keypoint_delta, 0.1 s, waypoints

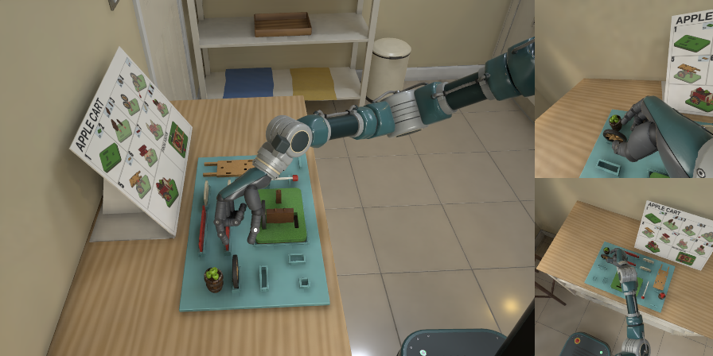R -71 647 546, 2 72 -69, -100 1 -2, 19, tips 15 23 125, 15 71 126, 7 43 74, -10 40 66, -22 39 60. Base. Camera 750, -2 67 74, 100 2 0

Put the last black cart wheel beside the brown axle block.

R492508478496500500504500500t500500500i500500500m500500500r500500500l500500500 B499500500
